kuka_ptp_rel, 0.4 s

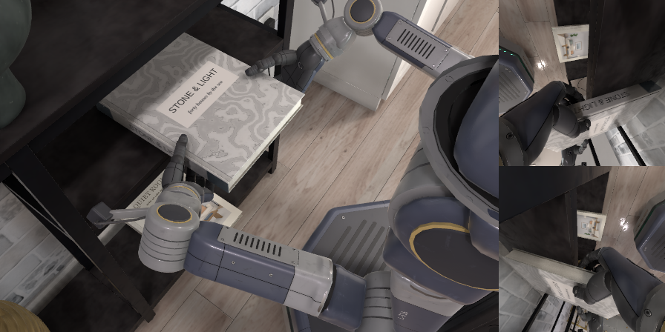R joints 7 -4 -4 100 47 -69 114, 470 -63 590, 57 82 1, 3 0 -100, 31, tips 13 24 124, 23 71 126, 4 70 126, -13 68 122, -28 67 110. L joints 4 -1 16 99 52 -81 104, 467 142 591, 57 -82 2, -3 0 100, 31, tips 13 -25 124, 21 -72 125, 4 -71 126, -13 -70 122, -27 -68 109. Torso joints 324. Camera 131 413 1189, 32 -44 -84, -81 -59 0

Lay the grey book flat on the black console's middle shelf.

R: PTP_REL {A1 0.01, A2 0.16, A3 0.04, A4 -0.06, A5 0.08, A6 -0.61, A7 0.76}
R: GRIP(56.6)
R: SET_thumb({thumb_x 0.8, thumb_y -15.3, thumb_z 0.2})
R: SET_index({index_x -2.1, index_y 12.9, index_z 0.1})
R: SET_middle({middle_x 0.1, middle_y 14.0, middle_z -1.0})
R: SET_ring({ring_x 0.9, ring_y 18.8, ring_z 0.4})
R: SET_little({little_x 0.0, little_y 23.9, little_z -1.3})
L: PTP_REL {A1 0.05, A2 0.61, A3 0.07, A4 -0.22, A5 -0.53, A6 -0.88, A7 0.70}
L: GRIP(57.4)
L: SET_thumb({thumb_x 0.3, thumb_y 19.6, thumb_z 0.3})
L: SET_index({index_x 0.0, index_y -12.0, index_z 0.0})
L: SET_middle({middle_x -0.1, middle_y -11.3, middle_z 0.0})
L: SET_ring({ring_x 0.0, ring_y -14.6, ring_z 0.2})
L: SET_little({little_x -0.3, little_y -16.4, little_z 1.0})
